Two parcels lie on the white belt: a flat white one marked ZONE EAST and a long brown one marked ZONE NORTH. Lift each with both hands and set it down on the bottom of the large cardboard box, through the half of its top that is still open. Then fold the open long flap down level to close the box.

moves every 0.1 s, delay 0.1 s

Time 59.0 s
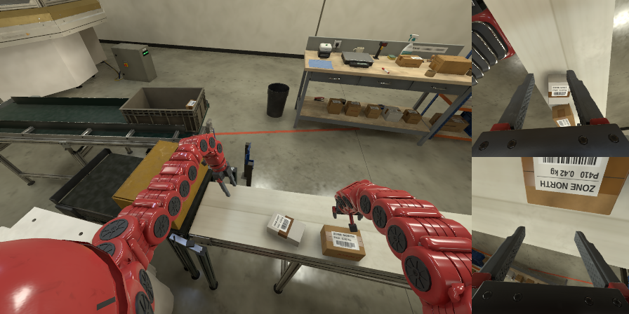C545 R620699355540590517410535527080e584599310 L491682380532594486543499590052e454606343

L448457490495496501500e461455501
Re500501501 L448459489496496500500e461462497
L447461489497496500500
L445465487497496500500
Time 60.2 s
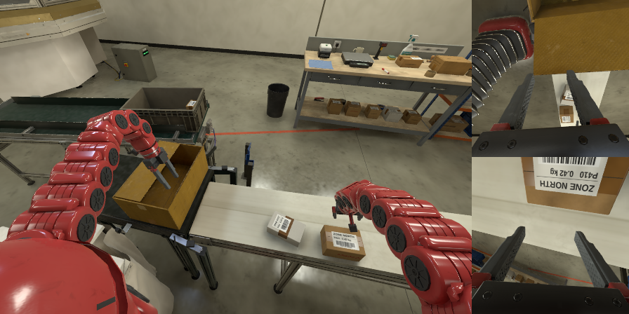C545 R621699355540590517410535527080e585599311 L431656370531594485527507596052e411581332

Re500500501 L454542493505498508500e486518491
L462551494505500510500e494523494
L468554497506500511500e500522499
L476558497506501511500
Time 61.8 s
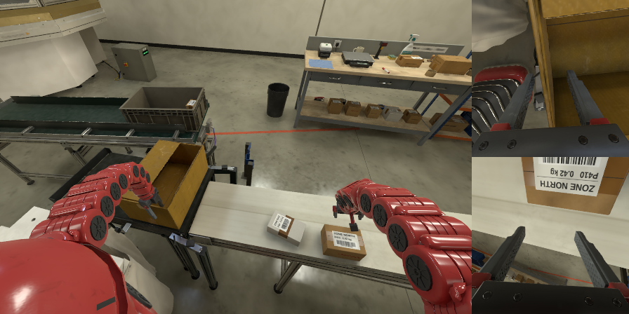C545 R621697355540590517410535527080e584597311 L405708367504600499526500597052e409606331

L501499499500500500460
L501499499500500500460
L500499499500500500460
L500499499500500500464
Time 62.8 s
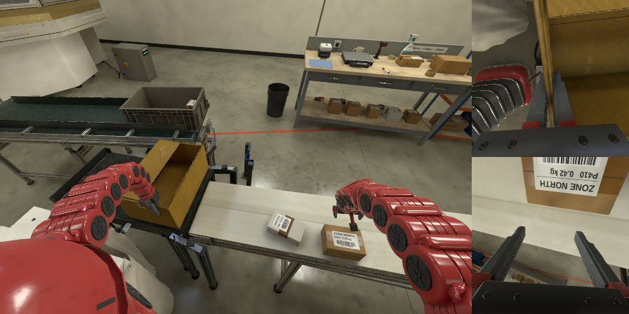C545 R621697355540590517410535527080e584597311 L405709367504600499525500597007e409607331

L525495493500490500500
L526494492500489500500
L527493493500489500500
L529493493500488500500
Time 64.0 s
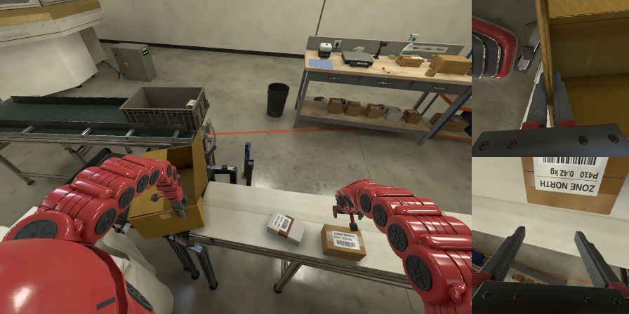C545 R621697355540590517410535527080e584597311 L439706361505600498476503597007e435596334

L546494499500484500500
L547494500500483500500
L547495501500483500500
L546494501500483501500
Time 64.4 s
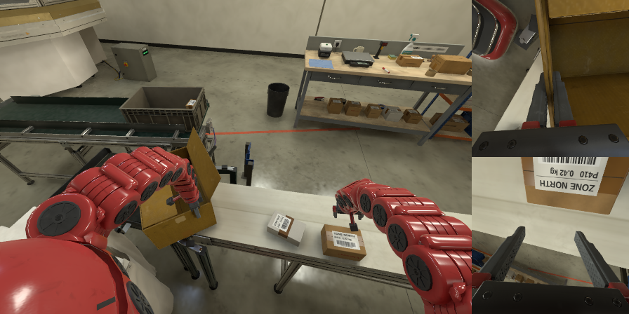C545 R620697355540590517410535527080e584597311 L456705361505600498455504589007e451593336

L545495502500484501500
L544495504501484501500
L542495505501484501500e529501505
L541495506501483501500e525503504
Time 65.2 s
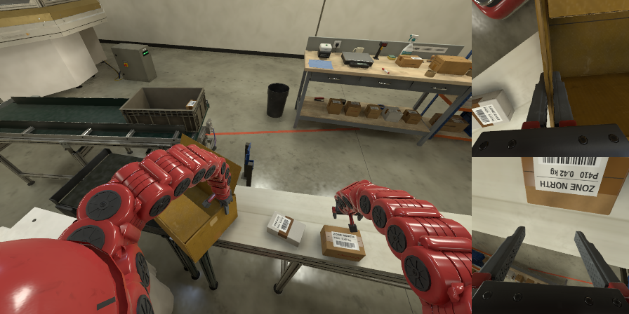C545 R620699354540590517410535527080e584599310 L487704365506600498422506562007e472594340

L532495512501483501500e520509506
L528496512501484501500e521508507
L525498511501486501500e522508507
Re500503501 L523499510501486501500e520510507
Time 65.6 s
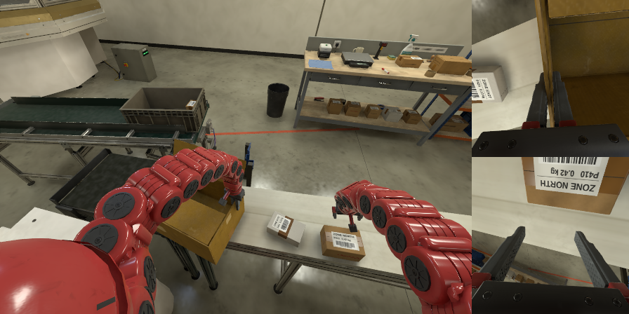C545 R620699355540590517410535527080e584599310 L499703370506600498410507543007e478597341

Re500503501 L521499512501486501500e518512507
L519499512501486501500e515512506
L513499507501491501500e511510503
Le505505503
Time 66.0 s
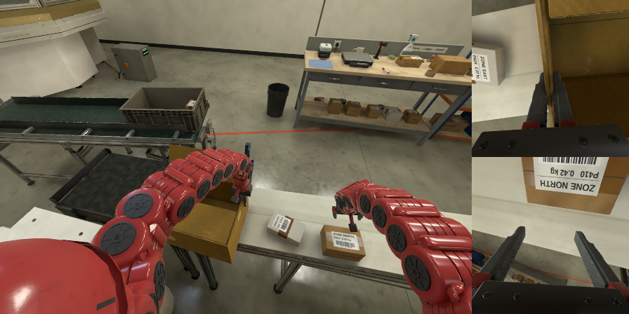C545 R620698355540590517410535527080e584598311 L507703374506600499404506527007e484600343

hold
hold
hold
hold
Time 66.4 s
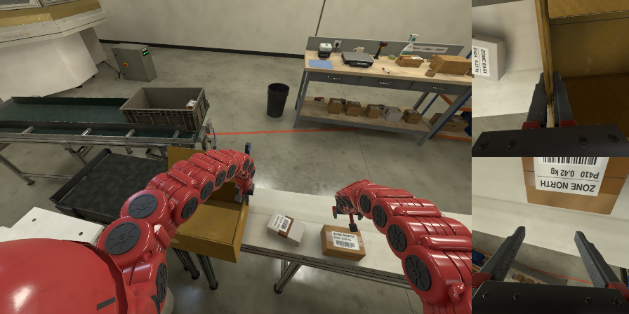C545 R620698355540590517410535527080e584598311 L509703375506600499403506523007e485600343

hold
L500499499499499500533
hold
hold
hold
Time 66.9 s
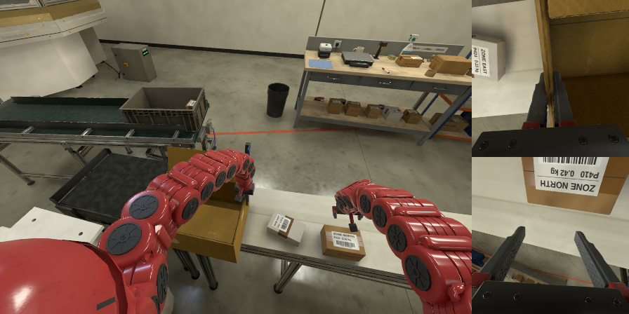C545 R620698355540590517410535527080e584598311 L509703375506600499403506523010e485601343

hold
hold
R500497505500502501500 L499492499499499501500
R500493514500506503500 L499480498495496502500
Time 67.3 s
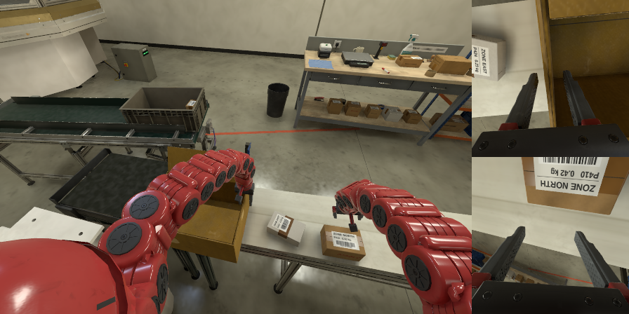C545 R620698355540590517410535527080e584598311 L509703375506600498403506522040e485601344

R499491521500511505500 L499470497492493503500
R497492523500515507500 L499466496490491503500
R491496518500517509460e496531511 L498468495491489502500
R487500511501519509460e490533511 L501470496492488500500
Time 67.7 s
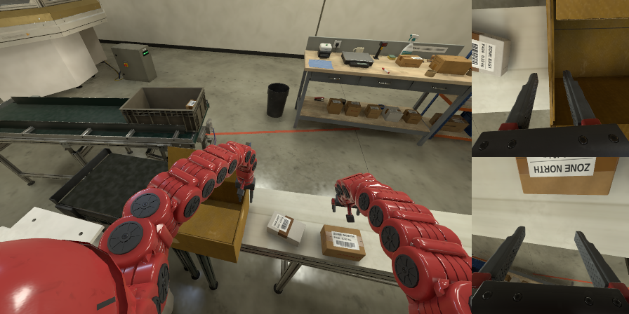C545 R620696361537592512412530537080e585603313 L508695375503600492401504515040e485596345

R484504504501519509460 L505471495494487498500
R481509499501520509460 L512471495495486496500e502479506
R480511497502520510460 L517475494497486496460e505479503
R478511498504520510460 L523482493498486495500e504489499
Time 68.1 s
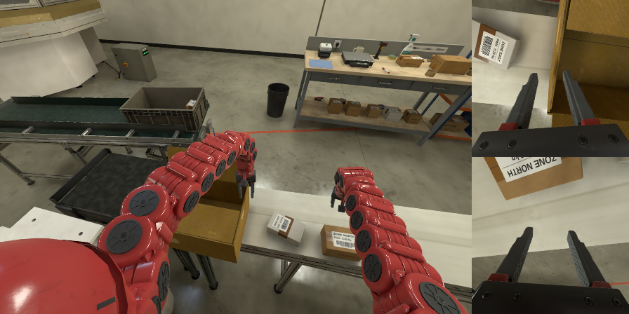C545 R616698364527596505420520557048e582612316 L510685373506599485400506499040e485589347

R478511497504519510460e496509502 L525492492499486495500e501501496
R478512496505518510500 L525497494501486495500e498508493
R480511496505518511500 L525499495501487495500e499511494
R480510496506518512500 L523503494501487495500e498512493
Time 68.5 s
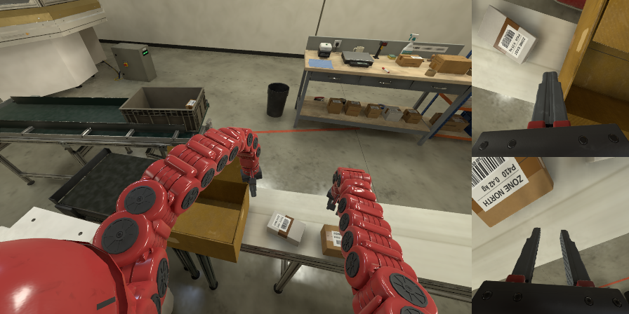C545 R609701364517598504432509573031e580617317 L517681372513598486402511484000e486584345

R483506497507518512500 L521504494501487495500e503509495
R483504496507518512500 L519506494501488496500e504509495
R484501496507517512500 L517507495501489497500e509507497
R483498494507517512500 L515509496500489498500e508507498
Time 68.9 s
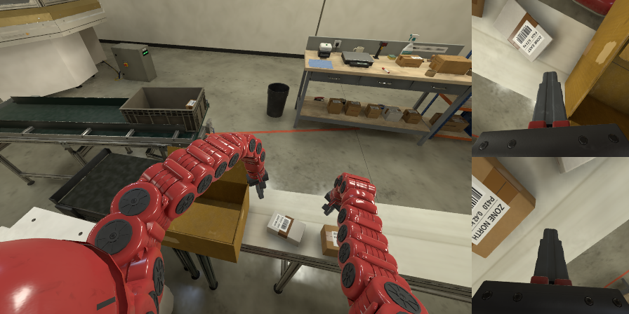C545 R602705363503599510453493588000e581625311 L526682370521597490407517467000e487587343

R482496491507517513500 L513510496500489499500
R481491490507517513500 L512510497499490499500
R479487485507517514500 L511510497499490500500
R478484482506517514500 L509510496498491501500
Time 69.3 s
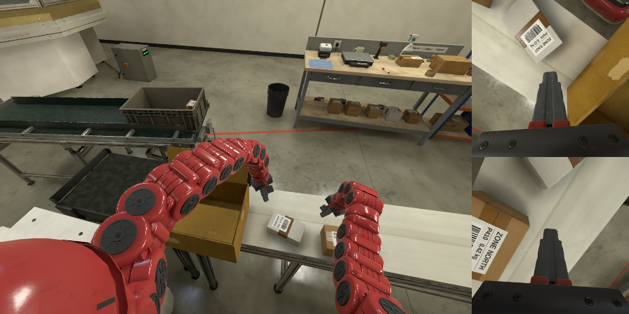C545 R596704360491598519474480594000e580633303 L532687369524597493413518455000e491590342

R476481478505517514500 L507509496498491502500
R474478473504516515500 L506508496498491502500
R475478473503514514500 L504506498498492502500
R480482478502511511500 L502503498498494502500
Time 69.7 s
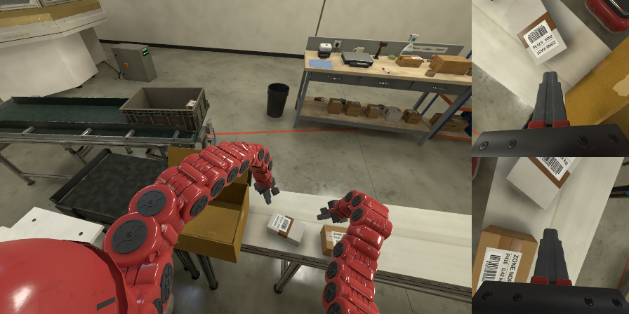C545 R589699355482594528495471596000e575640292 L534690369523597492417516446000e494593342

R483488482500507508500e480496496 L501501499498496501500
R486489486500506507500e471484506 L500500499499497501500
R487488485500505506500e467474511 L500501499499497501500
R488487485500505506500e473473508 L499501498499497501500
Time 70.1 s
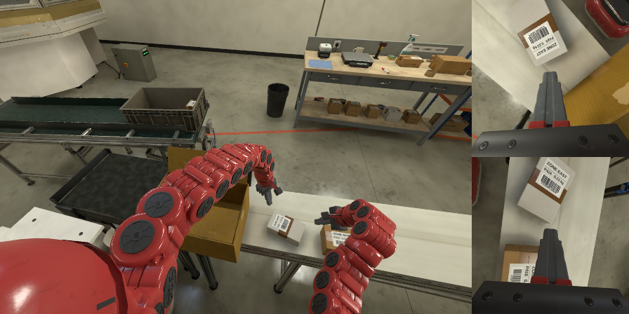C545 R582693346474591534513469594000e567641288 L536692368522597491421512440000e496595343

R491489489499503504500e485480505 L499500498499498501500
Re495490503
L500499499
R500499499500500500500
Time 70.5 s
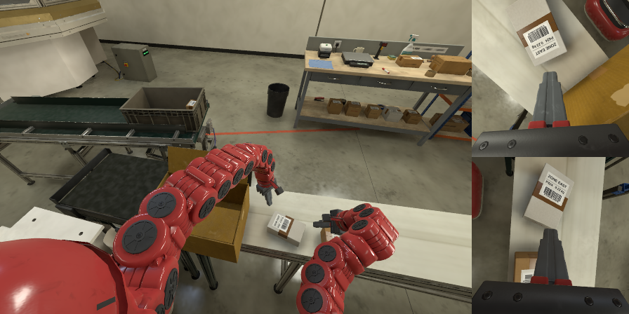C545 R579689342471589535519470593000e559634290 L536692368521597490423510437000e497595343

R500499499
hold
hold
hold
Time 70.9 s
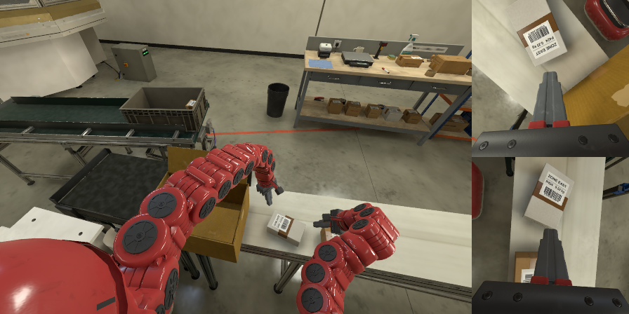C545 R579689342471589535519470593000e559633290 L536692368521597490423510437000e497595343

R498498500 L497498499
hold
hold
hold
hold
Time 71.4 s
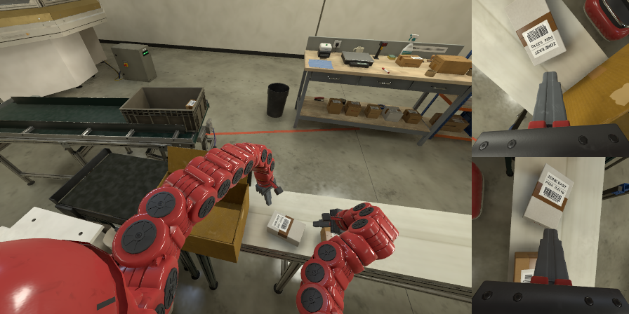C545 R578689343471589535519470593000e559633290 L535692368521597490423510437000e497595343

hold
R499502499 L500501498
R499508499e502508500 L500508498e500513500
R499517499e502516500 L500517499e500523500
R499525499e502524500 L499526499e499532500
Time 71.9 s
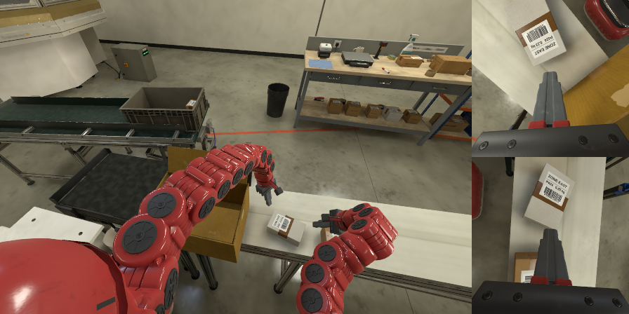C545 R578690343471589535519470593000e559633290 L535693368521597490423510437000e497595343

R499527499e502526500 L499528499e499532500
R499525499e502525500 L499525499e499529501
R500521499e502522501 L499520499e500525501
R500520499e502522501 L499519499e500524501
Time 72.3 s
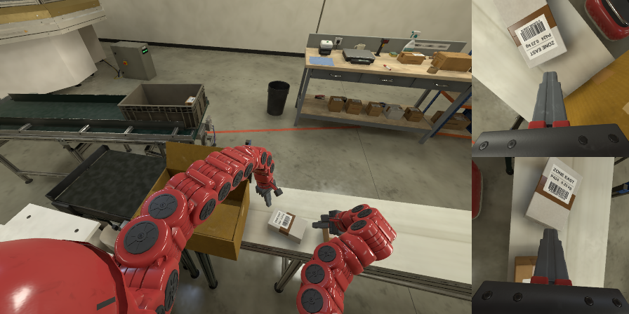C545 R578692342471589535519470593000e559634289 L535694368521597490423510437000e497596342

R499520499e502522501 L499520499e500525501
R499520499e501522501 L499520499e500525501
R499520499e501522501 L500521499e500526500
R499520499e501522501 L500520499e500525501
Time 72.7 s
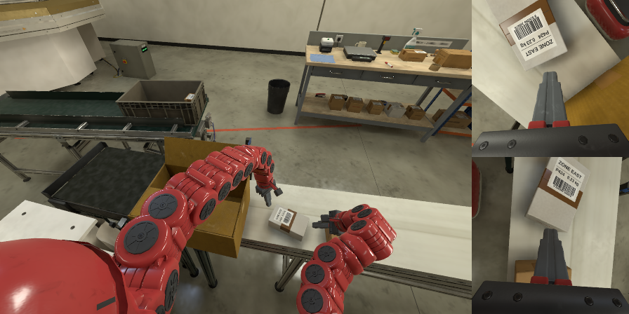C545 R578692343471589535519470593000e559634289 L535694368521597490423510437000e497596343

R499517499e502520502 L500517499e500521501
Re502514502 L499509499e500514501
R500503499
hold
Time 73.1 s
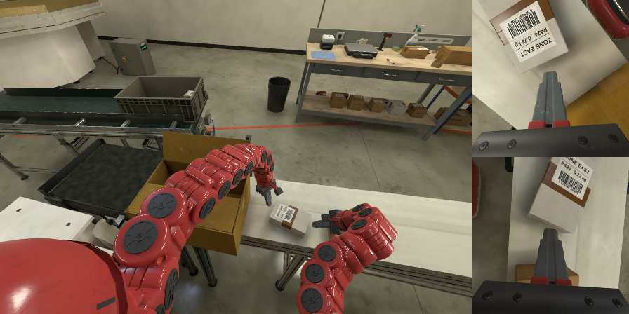C545 R578690342471589535519470593000e559634290 L535693368521597490423510437000e497595343

L500499498
hold
hold
R499509499 L500509498499500499500
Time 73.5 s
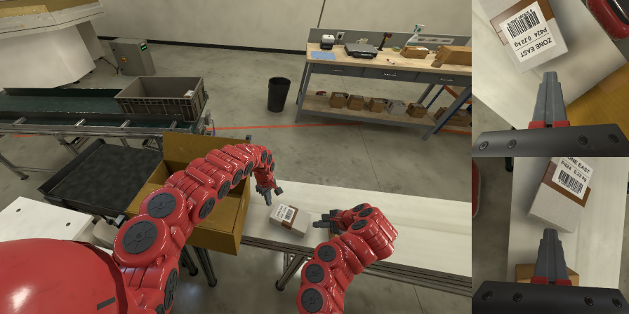C545 R578690343471589535519470593000e559634290 L535693368521597490423510437000e497596343

R499519499501500501500 L501519498498500497500
R499527499 L501527498498500496500
R500527499502500501500 L501527499498499496500
R499523501 L502524497499499497500
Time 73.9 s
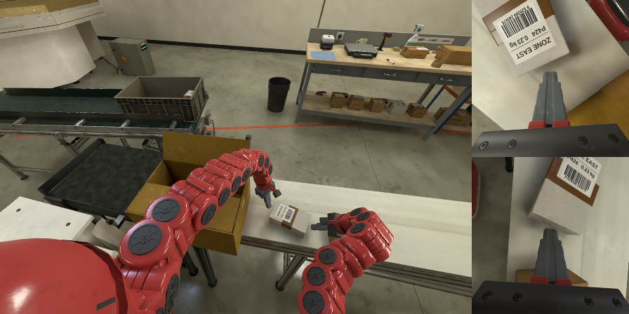C545 R578697343470589535519470593000e560637288 L536700368523596487423511437000e495603343

R496519501 L502519497
R493511502 L505510496
R492505503500500500500 L507505493
R490500504 L509499494
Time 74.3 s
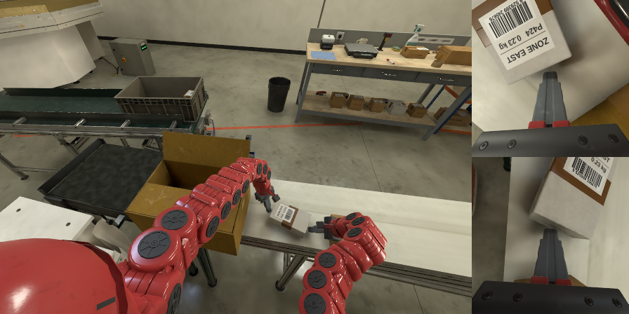C545 R577703343469588536519469593000e560641287 L537706367525596487424511437000e495615340

R490500505 L508497494
R491499504 L507497494
R493498504501499501500 L507497493
R498494506502497502500 L511493493499499499500
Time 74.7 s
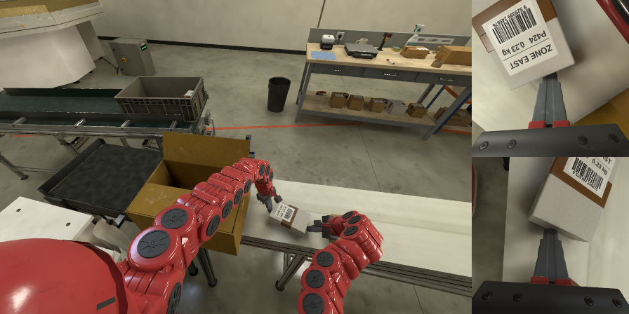C545 R576704344470589535520470593000e559641287 L538706367524596489424512436000e496614340

R504487508503495504500 L516486493498498499500
R511479511503493505500 L521478494498495498500
R515473514504491506500 L525472496498494498500
R517467517504489507500 L527466498498492498500
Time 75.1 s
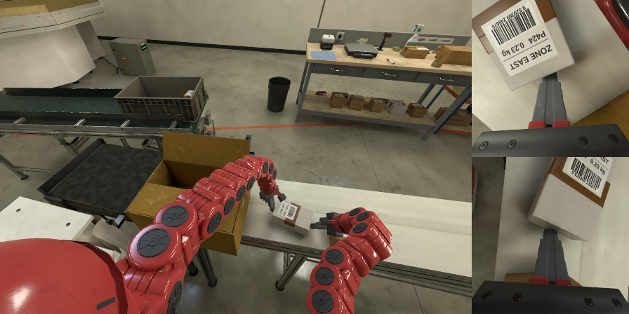C545 R580699346466587535516469594000e565639288 L541702367524596489427511433000e498610340

R517465518504488507500 L527463498498491498500
R514462519504488507500 L525461498498491498500
R510463517503488506500e567461502 L522461499498492498500
R506464514502489506500 L519463498498493498500
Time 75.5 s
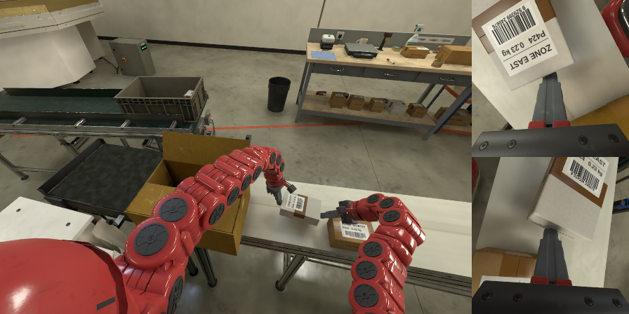C545 R588688353457584533505466594000e587629289 L548690368526596492435511425000e502598341

R501471511502493505500 L514472497498495498500
L511483496
R493491504
hold
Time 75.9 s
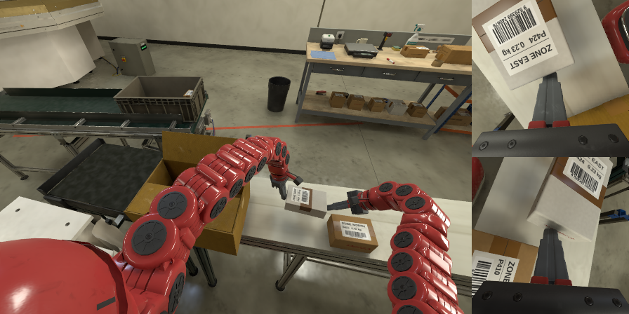C545 R592679356451582530500466594000e602617291 L550681369526596492440510421000e504589341

hold
R490499502501499502500 L506497496
R491498502 L506496496
R493485506501496503500 L508482497499498498500
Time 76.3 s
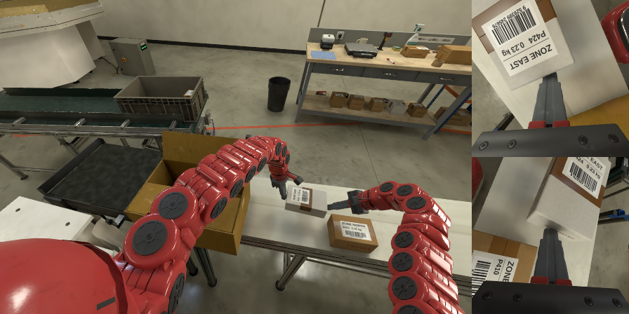C545 R592679356451582530500465594000e603617291 L550681369526596492440510421000e505589341

R495467511501492503500 L509464499499494498500e501477499
R492450515501491503500e520448524 L506449500499492498500e491469497
R485444514500492502500e513439522 L498446498499493498500e479475497
R473447512500494500500e499443518 L487449498e465489497
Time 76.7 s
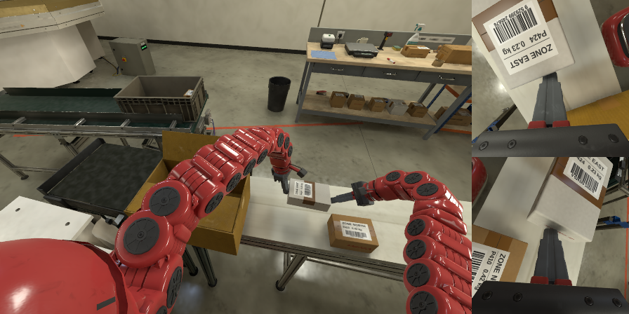C545 R593668359448581527494465594000e608608294 L550670370526596494446510416000e504581340

R461453510499495497500 L476455499498497497500e455505501
R452461510498497496500 L467459502498498497500
R447465512497498495500e480477511 L462463504498498496500e453514503
R444471512497498495500 L459468505
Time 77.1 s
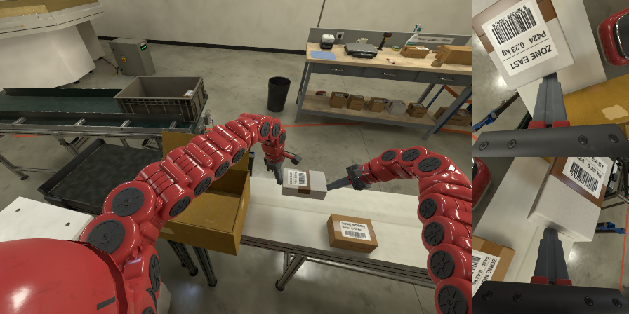C545 R583653363451584523489467594000e606589298 L540655372526596496450510414000e490577339

R443473513498498495500 L459471507499499496500
R442474513498498495500 L457474507499499497500
R441476512498498496500 L456478507
R440479512498499496500 L455480507
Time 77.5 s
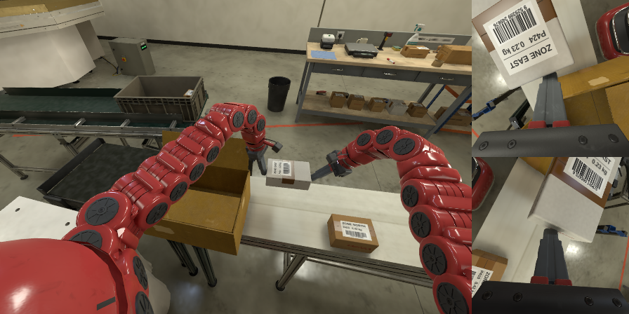C545 R567644367458589520486472595000e594580303 L524645375527596496452510413000e475578339

R438482513499499497500 L454483508498500498500
R437486513499499498500e472491514 L453486508e465495506
R437490512499499499500e475497510 L452490508e464493505
R435496510499498499500 L451495508
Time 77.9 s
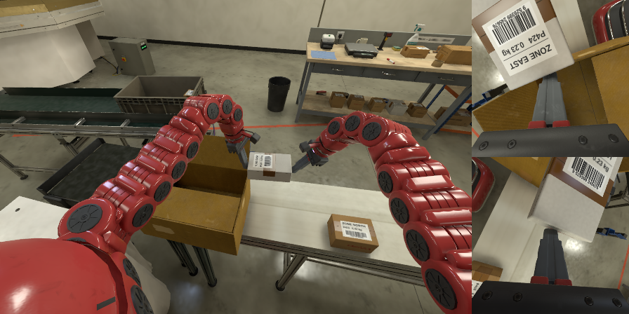C545 R549638372463591518486475596000e581573309 L505641379527596495454509412000e462577340

R435500510 L451499510
R434503509500498499500 L451503509500503497500
R435506506500501501500 L452506506500504497500
R435507503501502501500 L452507504500504498500
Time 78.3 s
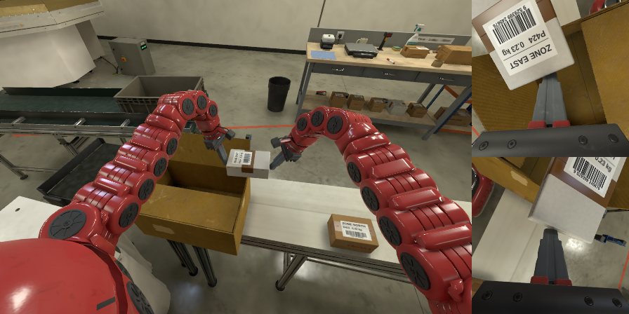C545 R529639376466593517484477596000e567571315 L486641383527596495453509412000e449576340

R435508502 L452508503500504498500
R436509502501502502500 L453509503
R436511501 L453511503500504498500
R437512502501502501500 L454512503500504498500
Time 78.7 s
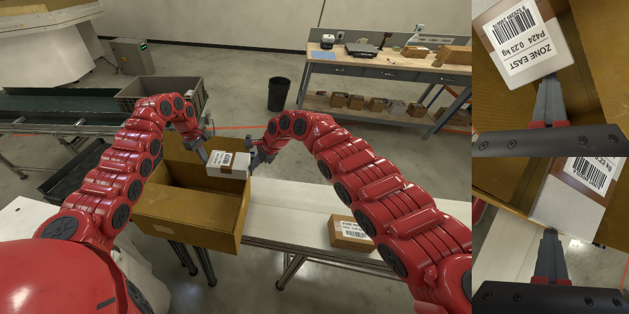C545 R509643377467593517487477597000e552570319 L466645386527596495450509414000e437578341

R437513501501502501500 L454514503500504498500
R440518499501502500500 L457517502500504498500
R443521499500502500500 L460522501500504498500
R458526498497502496500e462540512 L475528499500503499500e489505509
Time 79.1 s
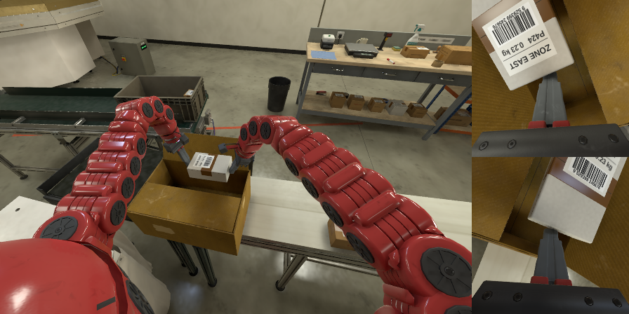C545 R493647378468593518490478597000e536570322 L450649387527596494447510416000e427581342

R476529499494502493500e466545514 L492532497
R492527501493503490500e468538516 L507527496500502500500
R498524500493502490500 L514520494
R496513498494500492500 L513511496500501499500
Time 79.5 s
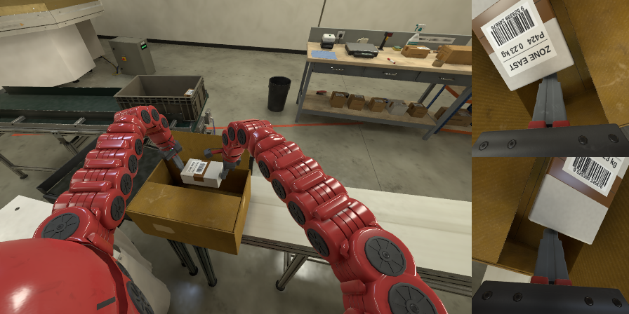C545 R484658378480597511491487599000e523579326 L441661388525597494445509417000e424583343

R495509495496500495500 L512508494
hold
hold
R494498499501499502500 L511498497
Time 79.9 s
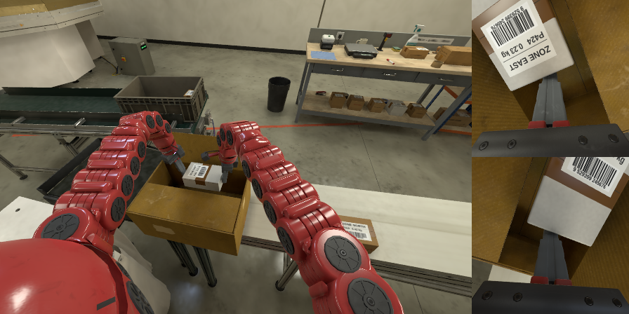C545 R485662378488599505491494599000e514583329 L442665388524597494446509417000e425585343

hold
R493497498
L509498496
hold
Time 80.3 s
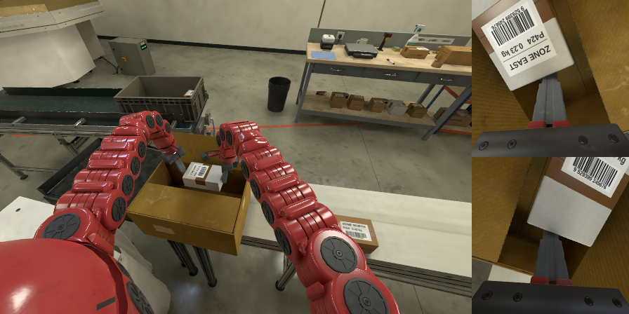C545 R485662378488599504491494599000e513584329 L442665388524597494446509417000e425585343

hold
hold
L510499496
R494500499e498507500 L510501496e504507503
R494505499e498513500 L510506496e503511502
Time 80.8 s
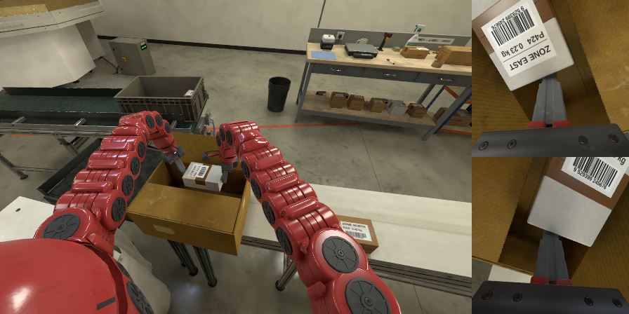C545 R485662378488599505491494599000e513584329 L442665388524597494446509417000e425585343

R493512498e498519500 L510513496e504519503
R493518498e498524500 L509519496e503524502
R493523499e497528500 L509524497e504530503
R493526498e497530500 L510527496e504532502
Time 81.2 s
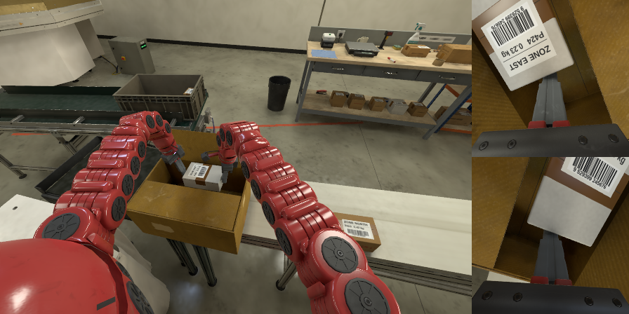C545 R485663378488599505491494599000e513583329 L442665388524597494445509417000e425584343

R493524498e497529500 L510525497e504530502
R493523498e498529500 L509524497e503530502
R493523498e498530500 L509524497e502531502
R493523498e498530500 L509524497e503531502
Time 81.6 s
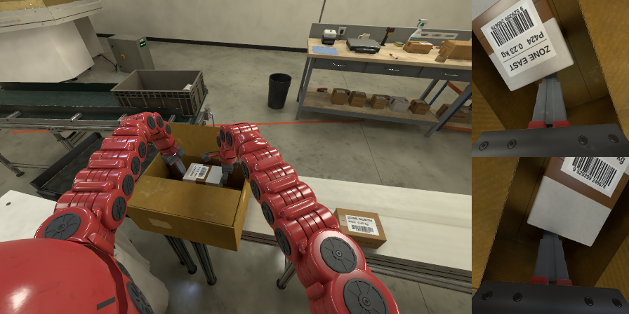C545 R485663378488599505491494599000e513583329 L442666388524597494445509417000e425584343

R493520498e498526500 L509521497e504527502
R493519498e498525500 L509519497e503526502
R493517498e498522499 L509517497e503524502
R493520498e498526500 L509521497e503528502
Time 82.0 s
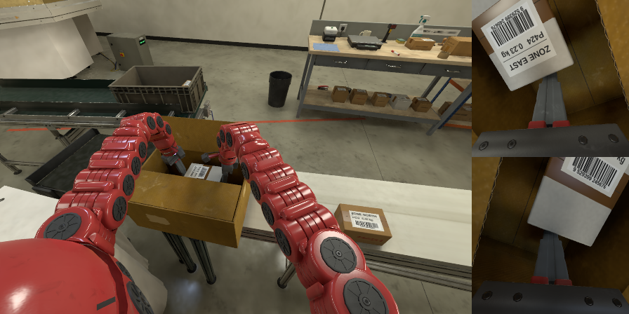C545 R485664378488599505491494599000e513584329 L442666388524597494445509417000e425585343

R493522499e497528500 L509524497e503530502
R493523499e498530500 L509524497e503531502
R492524499e498531500 L509525497e503532502
R493524498e498531499 L509525497e502532501
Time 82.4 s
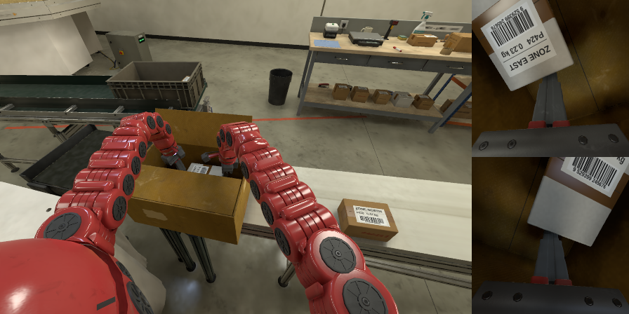C545 R485663378488599505491494599000e513583329 L442666388524597494445508417000e425584343

R493525498e498531500 L509526497e503533502
R493524498e498530499 L509524497e503531502
R493521498e499528500 L509521497e502529501
R492515498e499523500 L509515497e502525501
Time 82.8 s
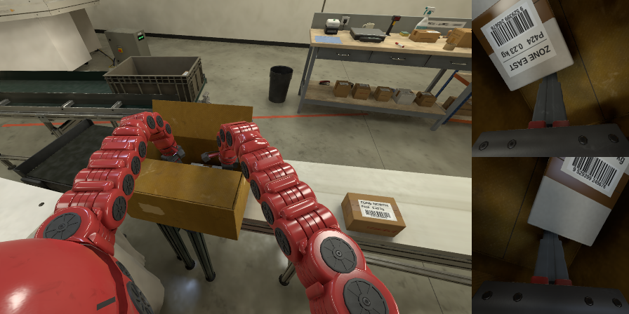C545 R485663378488599505491494599000e513583329 L442666388524597494445508417000e425584343

R492507499e499514501 L509508497e502518502
R493501499e497508499
L510499497
hold
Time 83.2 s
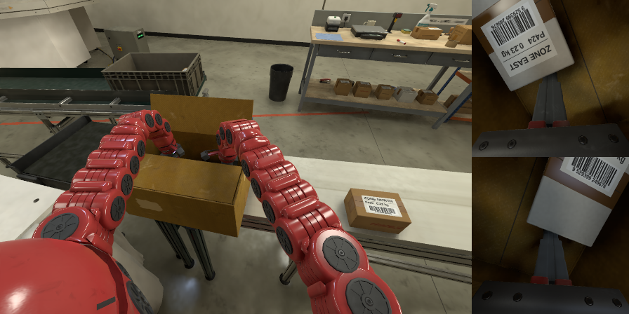C545 R485661378488599505491494599000e513583329 L442664388524597494446509417000e425584343

hold
hold
R494499498 L509500497
R496500498 L508501497
R499500497 L505502498
